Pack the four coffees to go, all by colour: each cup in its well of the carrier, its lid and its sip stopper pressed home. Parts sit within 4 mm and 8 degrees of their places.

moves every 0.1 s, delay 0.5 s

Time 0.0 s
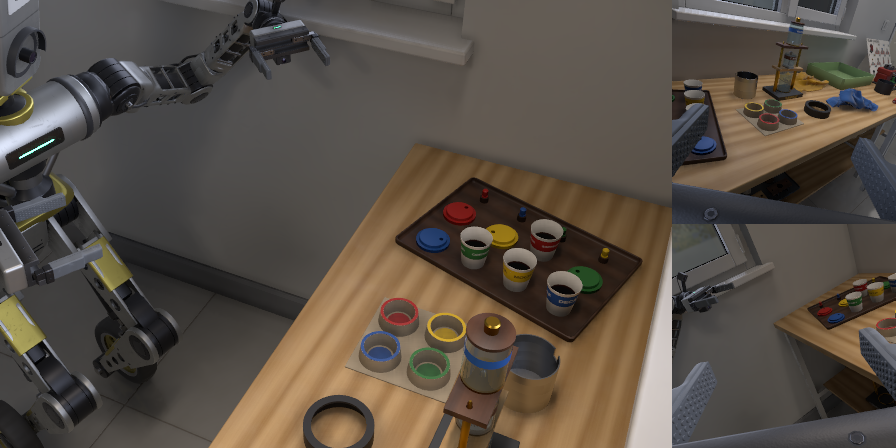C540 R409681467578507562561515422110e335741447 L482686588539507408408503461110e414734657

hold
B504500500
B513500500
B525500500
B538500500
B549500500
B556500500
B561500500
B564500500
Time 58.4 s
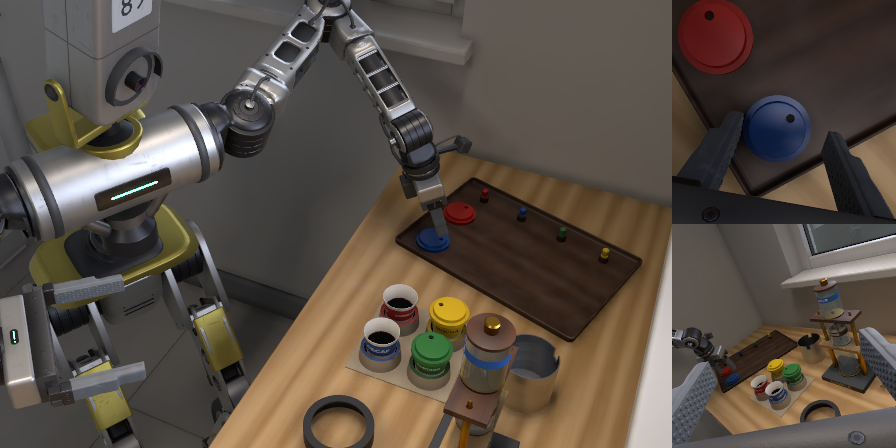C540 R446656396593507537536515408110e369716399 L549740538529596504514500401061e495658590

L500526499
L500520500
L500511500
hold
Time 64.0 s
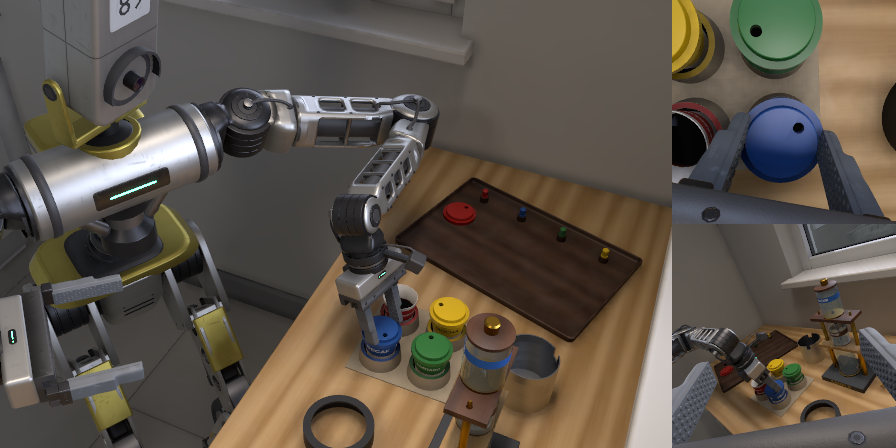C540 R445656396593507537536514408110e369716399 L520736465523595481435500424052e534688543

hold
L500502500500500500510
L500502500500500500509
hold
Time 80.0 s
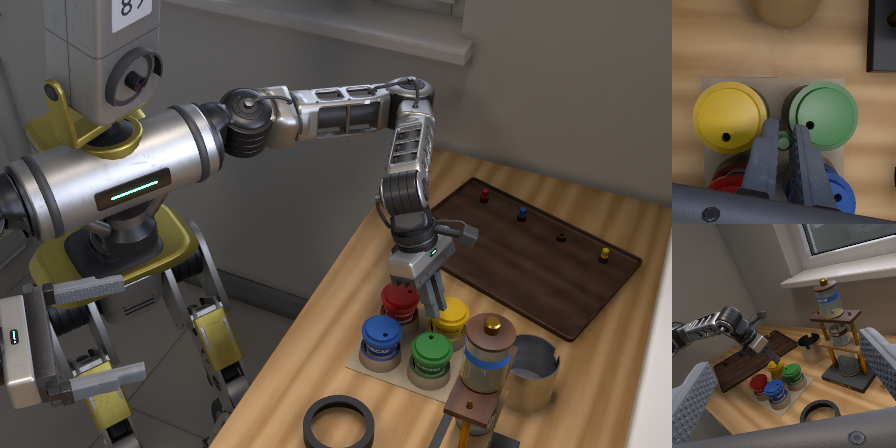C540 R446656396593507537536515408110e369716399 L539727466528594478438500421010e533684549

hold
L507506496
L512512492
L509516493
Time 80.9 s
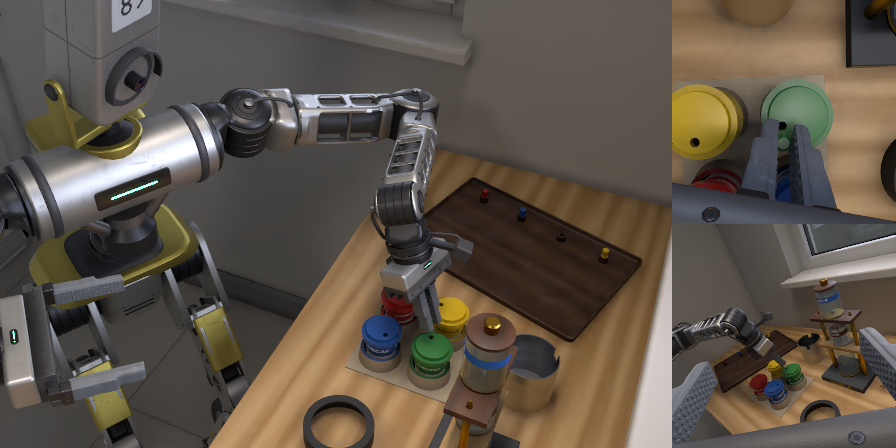C540 R446656396593507537536515408110e369716399 L539729461527594478436500423010e534686544

L499514502502500502500
L498518503503500503500
L498522503504501504500
L498522503
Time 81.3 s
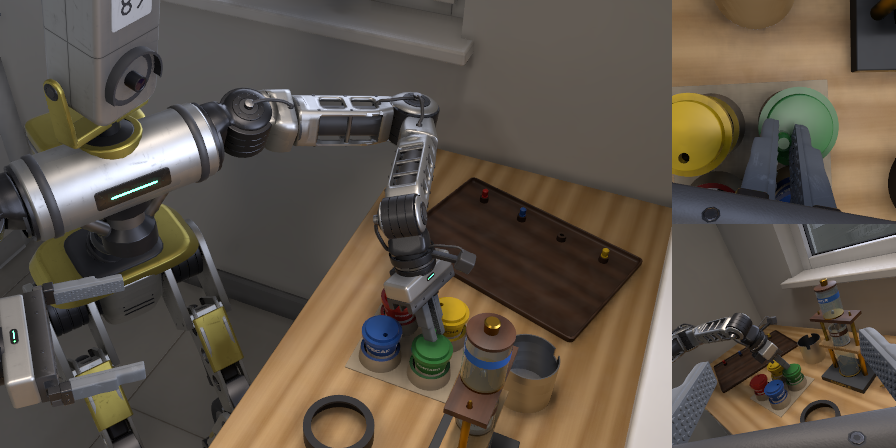C540 R446656396593507537536515408110e369716399 L540733460527594477436500423010e534687544

L498520503503500503500
L499515502502500502500
L500509501501500501500
L500504500501500500500
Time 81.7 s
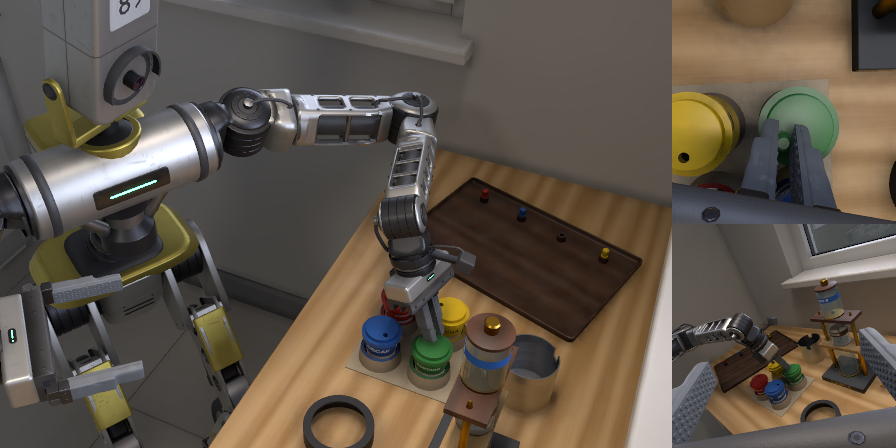C540 R445656396593507537536514408110e369716399 L539734460527594478436500423010e533687544

L500499500500500500500
L500497499
L501496500
L500497500
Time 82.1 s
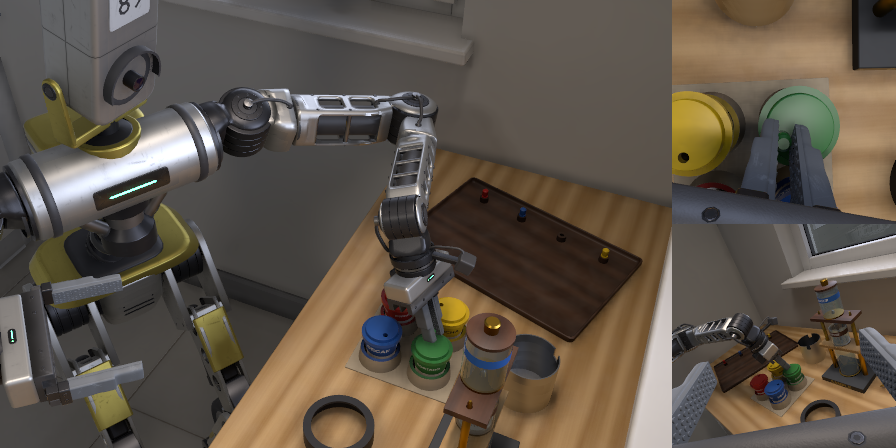C540 R445656396593507537536514408110e369716399 L539734460526594477435500424010e533687544

L500499500500500499500
hold
hold
L500502500
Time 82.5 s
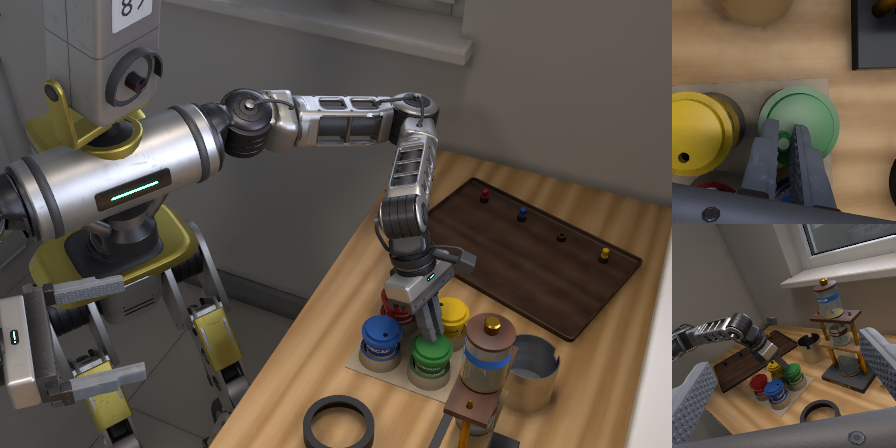C540 R446656396593507537536515408110e369716398 L539734460526594477435500424010e533687544

L500504500500500500516
hold
hold
hold
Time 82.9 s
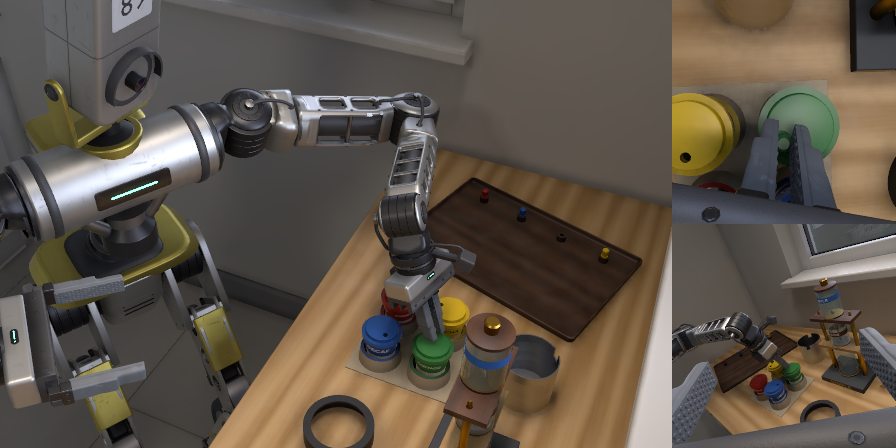C540 R446656396593507537536515408110e369716399 L540733460527594477435500424010e534687544

L500499500
L500490500
L501480501
L508472506500498500500
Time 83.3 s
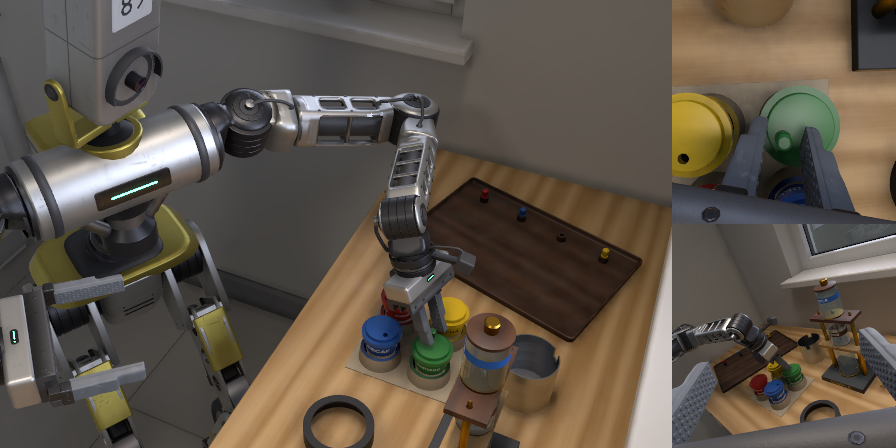C540 R446656396593507537536515408110e369716399 L540734460527594477435500424026e533687544

L518471513500496500500
L531478522499493499500
L541487529499491498500
L546495533500490498500
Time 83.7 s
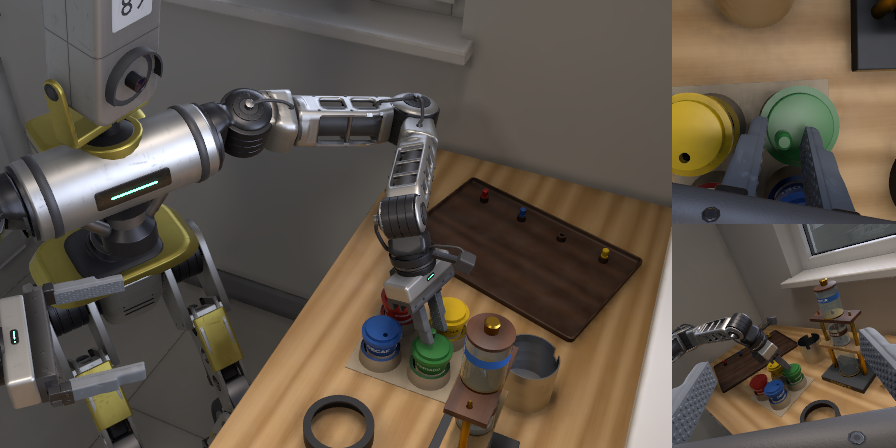C540 R446656396593507537536515408110e369716399 L540732460527594477435500424026e534687544

L547501533500489499500
L547505533499489499500
L547507533499490498500
L546508533499490498500
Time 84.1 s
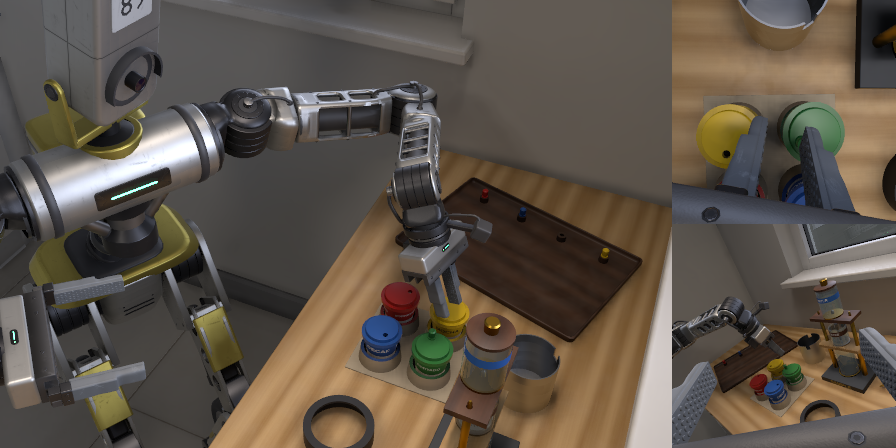C540 R446656396593507537536515408110e369716399 L547721465529593478440500420026e533683548

L546510533500490498500
L546511533500489498500
L545512533500489498500
L545513533499490498500
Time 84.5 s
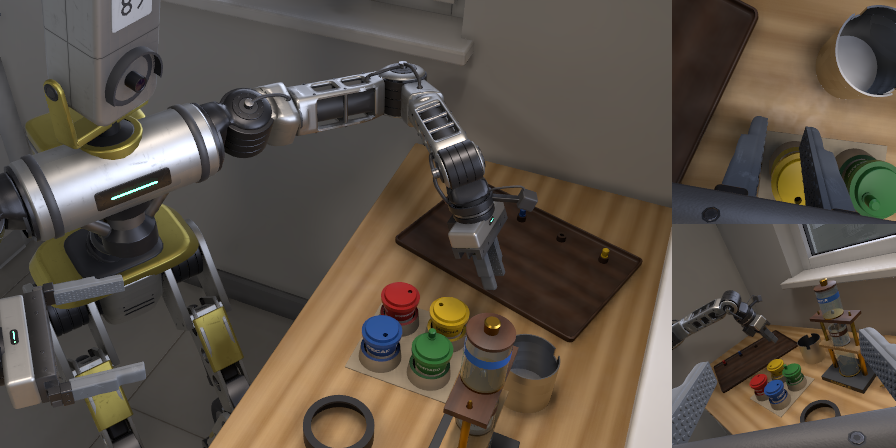C540 R446656396593507537536515408110e369716399 L567721480533593483453500412026e529679558

L545514532499490498500
L545514532500490498500
L545514531500490498500e508508484
L545514531499490498500e509509479
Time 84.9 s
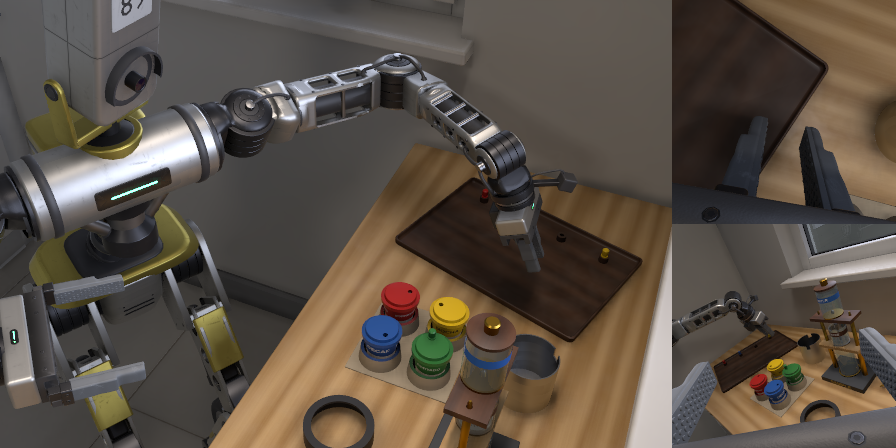C540 R446656396593507537536515408110e369716399 L587725494538592488467501405026e527678562

L544514530499490497500e510510474
L536513525500492498500
L527510518500494498500
L515505509500496499500
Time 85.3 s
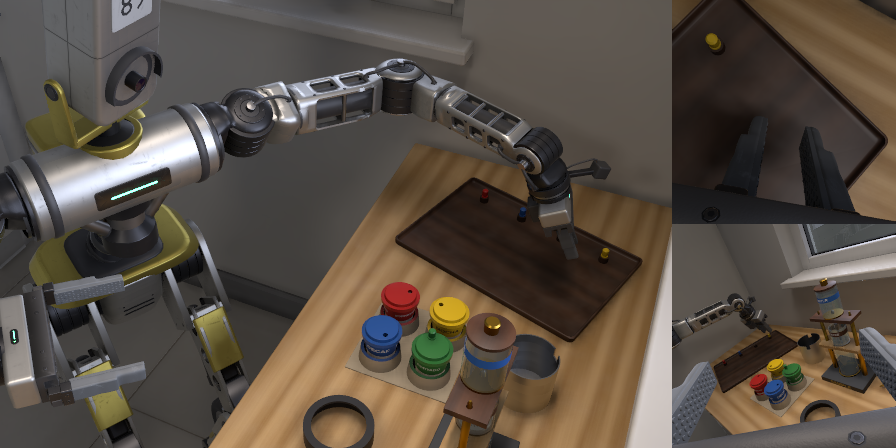C540 R446656396593507537536515408110e369716399 L606731509541591493482500402026e529680559

hold
hold
hold
L500512500
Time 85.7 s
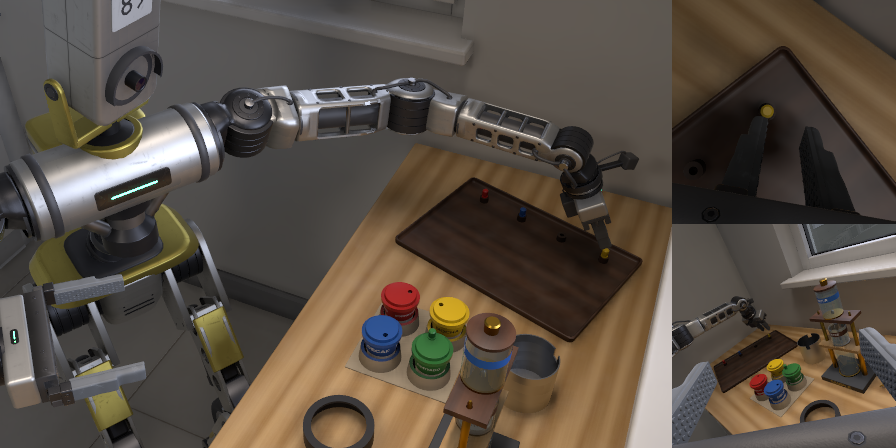C540 R446656396593507537536515408110e369716399 L624737522544590498496500400026e533684548

L500522500
L500524500
L500518500
L499510500
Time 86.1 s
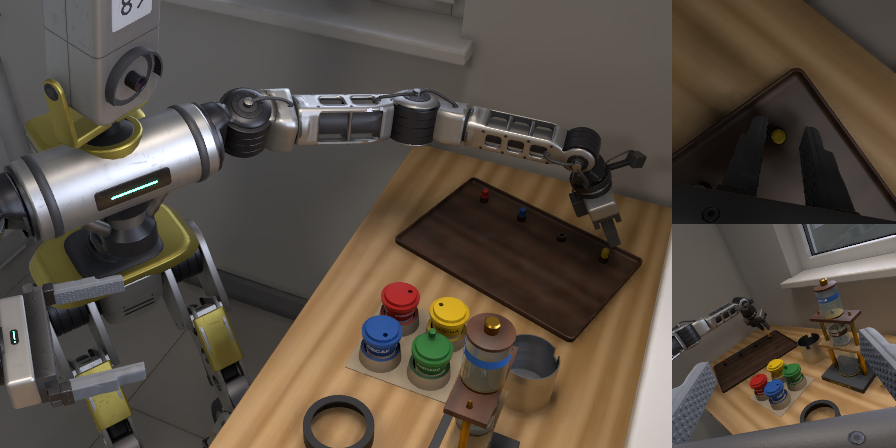C540 R446656396593507537536515408110e369716399 L628738524545589499500500400026e534685543

hold
L500500500
L500500500500500500474
hold
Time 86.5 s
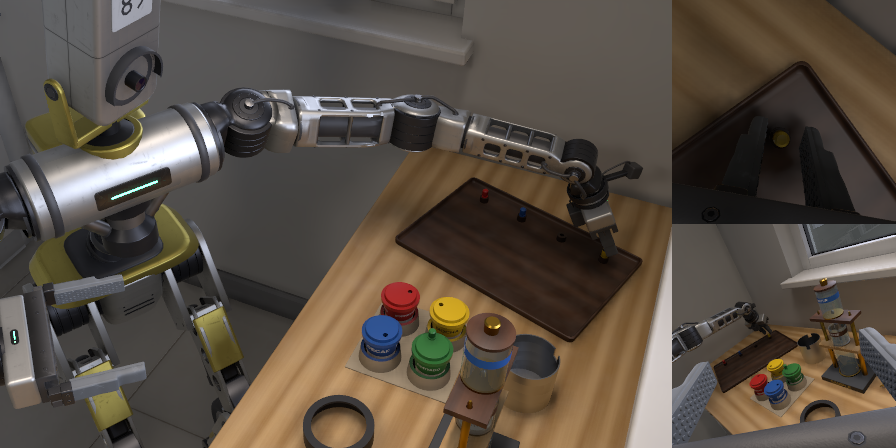C540 R446656396593507537536515408110e369716399 L628745524545589500500500400026e534688542

hold
hold
hold
hold
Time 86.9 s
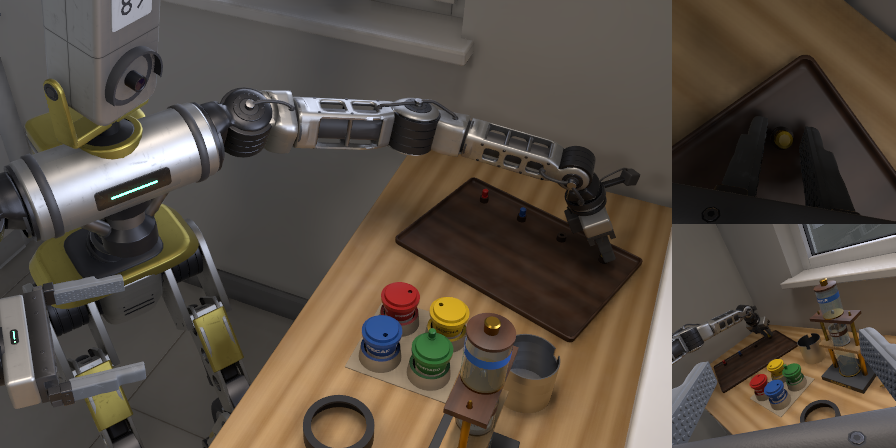C540 R446656396593507537536515408110e369716399 L628748524545589500500500400026e534689542

L500490500
L499482499
L489482494500502500500
L478488488500504500500
L465491483500506500500
L457492478500508500500
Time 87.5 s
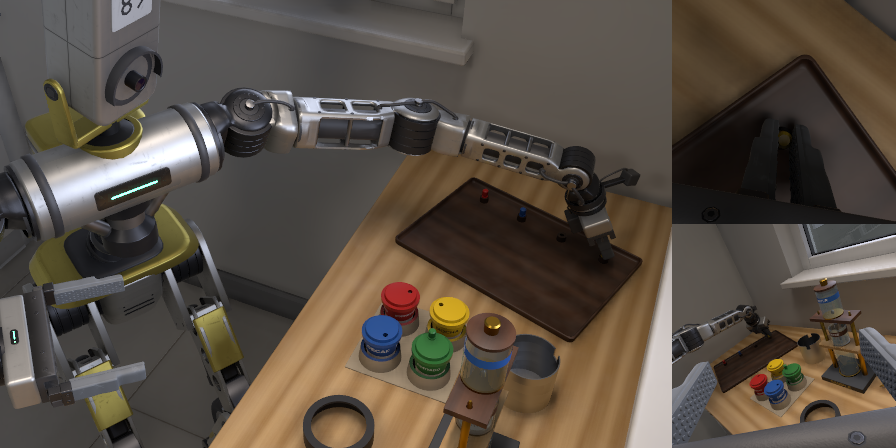C540 R446656396593507537536515408110e369716399 L628748524545589499500500400010e534689542

L452492476500509501500
L450492475500509501500
L449492475500508501500
L450491474500508501500
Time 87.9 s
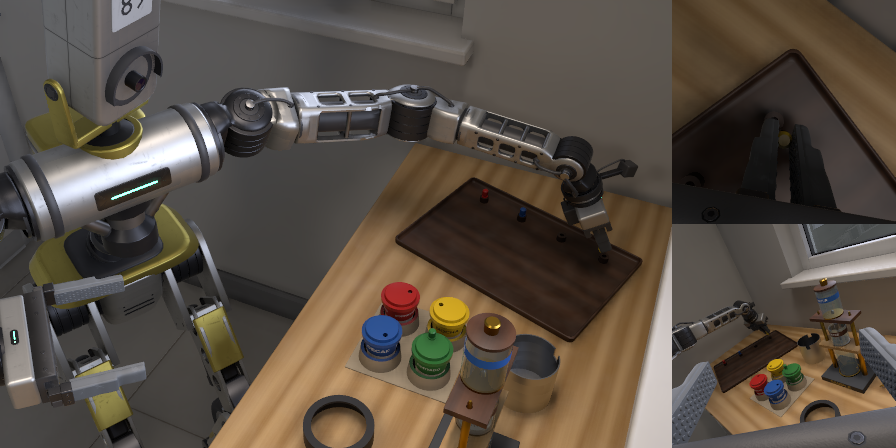C540 R446656396593507537536515408110e369716399 L623741522545589499497500400010e532685550

L451491474500509501500
L450492474499509501500
L450492475499508501500
L450492475500508500500
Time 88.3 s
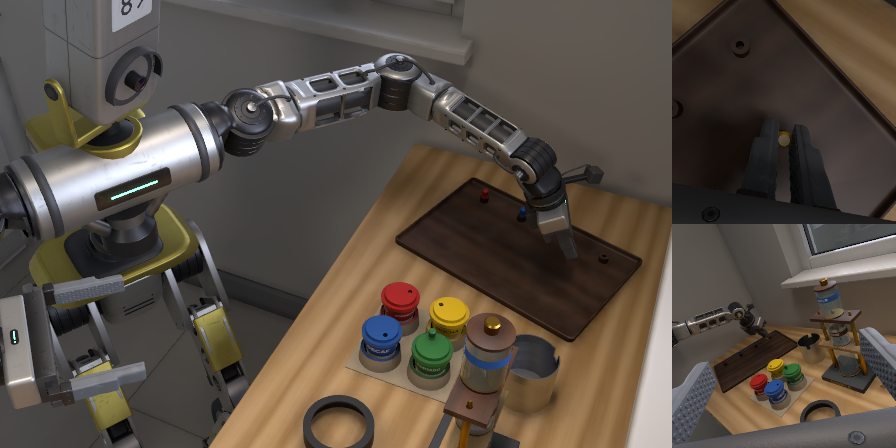C540 R446656396593507537536515408110e369716399 L604737512545589493485500401010e526678564

L450492474500509500500
L451492474500509500500
L451492475500509501500
L452492475500508501500
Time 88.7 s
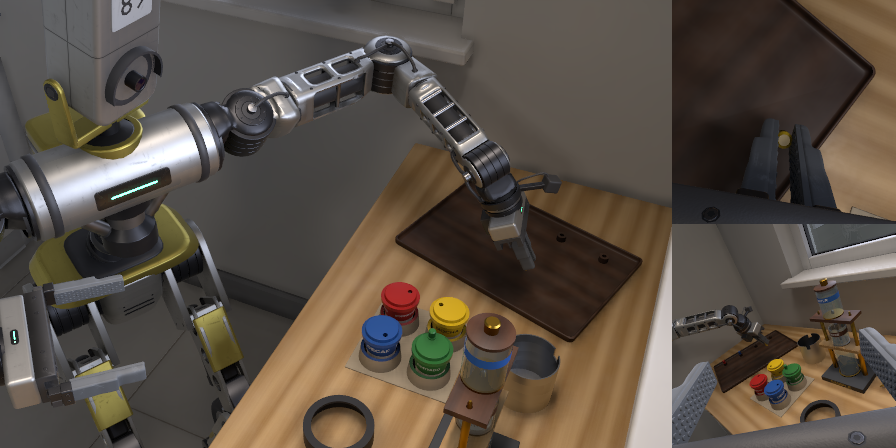C540 R446656396593507537536515408110e369716399 L582733501544589488473500404010e522673569

L459493479500507501500
L469495484500505500500
L483498491500503500500
L494499497
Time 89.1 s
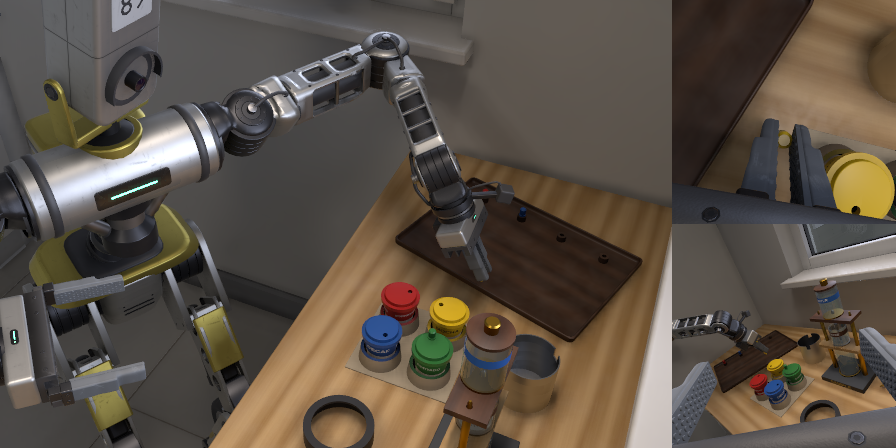C540 R446656396593507537536515408110e369716399 L561730490542589482461500408010e522672570

hold
L500500500
L501501499
L506506496
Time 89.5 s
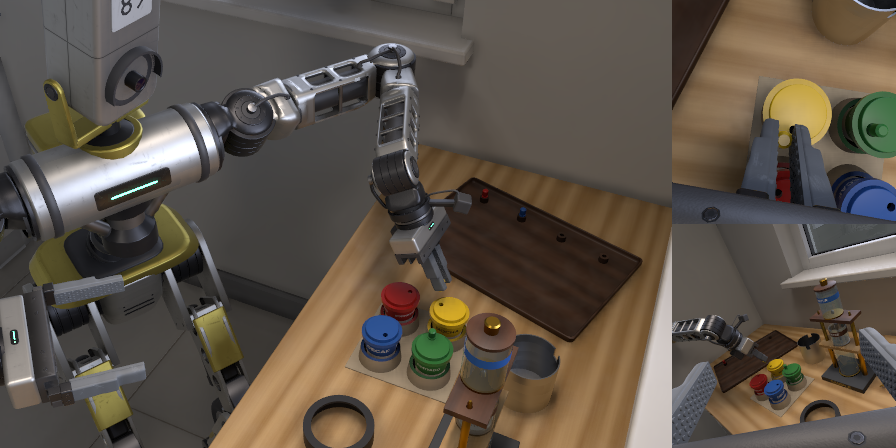C540 R446656396593507537536515408110e369716399 L543727481540589478452500412010e525676565

L511513493
L509516494
L504516498
L500510500
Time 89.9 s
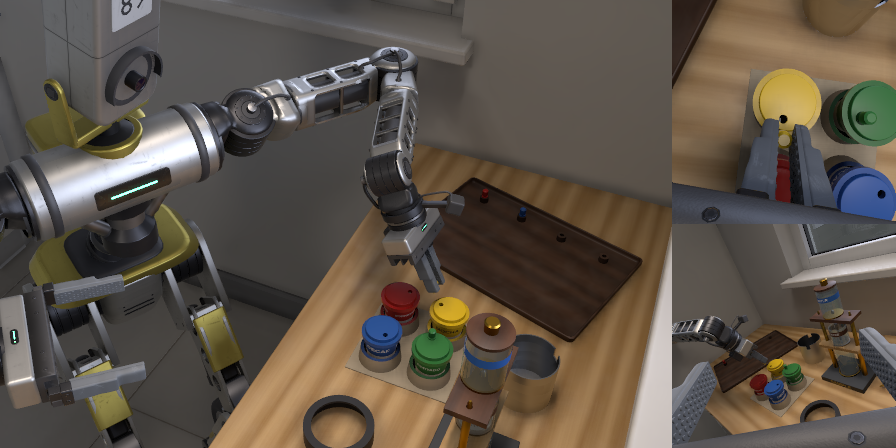C540 R446656396593507537536515408110e369716399 L542726480539589478451500413010e526676564

L500504500
hold
hold
L499508501501500502500
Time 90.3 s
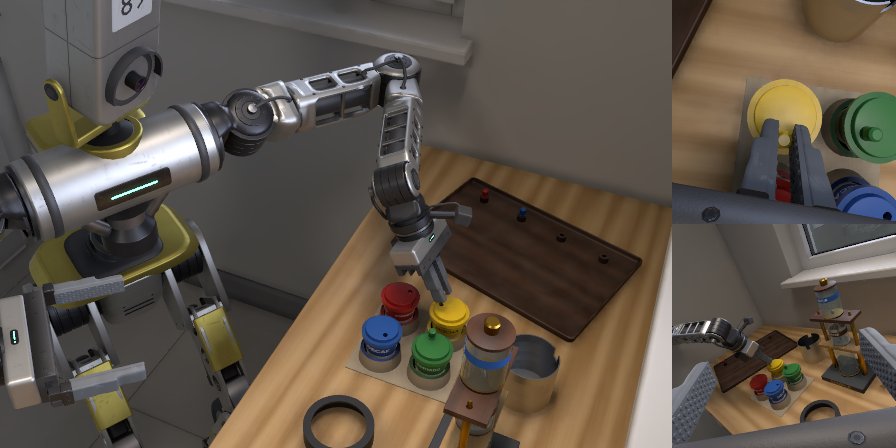C540 R446656396593507537536515408110e369716399 L545731478539589478451500413010e527678562

L499514502502500503500
L498519503503500504500
L498522503503500505500
L498522503
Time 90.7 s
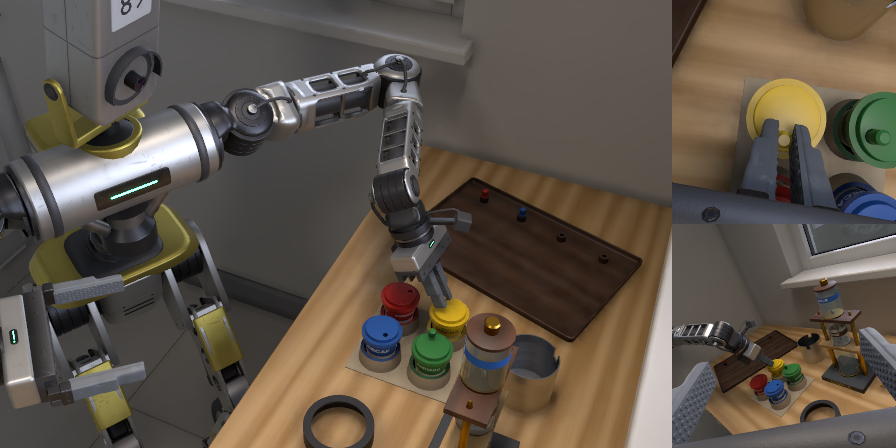C540 R446656396593507537536515408110e369716399 L545733478540589478451500413010e527679562

L499520503
L499515502502500503500
L500509501501500501500
L500504500501500500500
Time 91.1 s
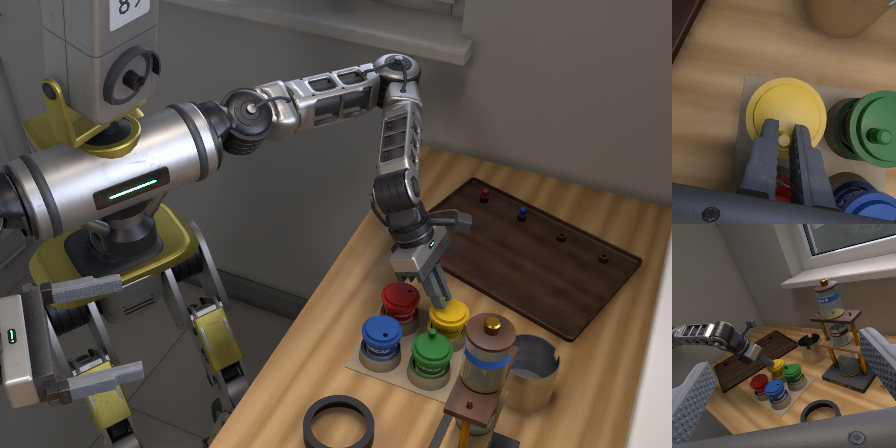C540 R445656396593507537536514408110e369716399 L545734478539589478451500413011e527679562

L501499500501500500500
L501497499500500500500
L501496499
hold
